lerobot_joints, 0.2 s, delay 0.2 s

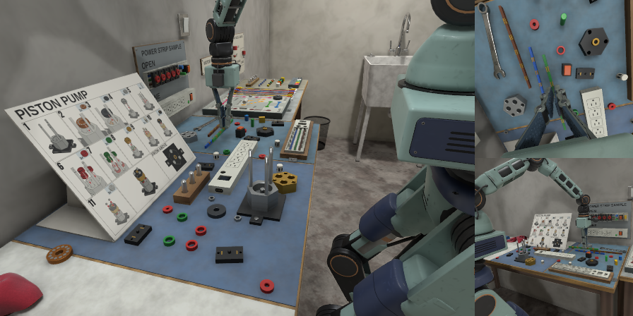R joints 12 57 -16 80 20 45 47, 571 -221 64, 0 0 -100, -99 -13 0, 5. Torso joints 362. Base. Camera 158 589 368, 37 -82 -44, -92 -40 -3
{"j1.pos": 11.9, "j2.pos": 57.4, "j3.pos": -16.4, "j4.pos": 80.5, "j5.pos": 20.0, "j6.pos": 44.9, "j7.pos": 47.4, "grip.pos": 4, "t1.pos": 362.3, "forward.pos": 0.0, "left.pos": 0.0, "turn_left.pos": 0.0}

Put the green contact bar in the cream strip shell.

{"j1.pos": 14.0, "j2.pos": 46.3, "j3.pos": -17.5, "j4.pos": 94.5, "j5.pos": 18.8, "j6.pos": 42.3, "j7.pos": 42.2, "grip.pos": 0, "t1.pos": 362.2, "forward.pos": -0.2, "left.pos": -0.3, "turn_left.pos": 0.0}
